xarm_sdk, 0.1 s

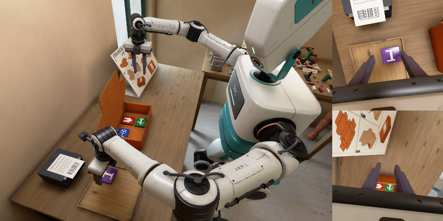R 582 -276 1001, 0 0 -100, -100 1 0, 40. L 610 254 863, 21 -4 -98, -17 -98 0, 77. Base. Camera 365 549 1547, 5 -71 -71, -99 -12 6
right.set_servo_cartesian([581.5, -276.0, 1001.3, 179.9, 0.2, -90.5])
right.set_gripper_position(265)
left.set_servo_cartesian([609.5, 254.1, 862.6, 179.8, -12.4, -10.0])
left.set_gripper_position(512)
base.move(0.0, 0.0, 0.0)

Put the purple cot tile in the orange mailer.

right.set_servo_cartesian([581.5, -276.0, 1001.2, 179.9, 0.1, -90.5])
left.set_servo_cartesian([609.1, 253.4, 861.4, 179.8, -12.3, -6.3])
base.move(-0.1, 0.0, 0.0)
